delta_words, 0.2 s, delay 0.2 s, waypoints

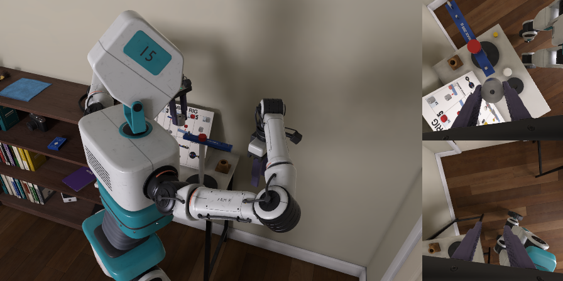R 186 772 807, 0 100 0, -60 0 -80, 48. L -102 846 1229, 8 99 -8, -68 0 -74, 44. Base. Camera 1929, 2 61 79, 100 -4 0

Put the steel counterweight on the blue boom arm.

R near 1 tipaway 0 L right 35 up 5 near 20 ccw 17 close 10 B500500500
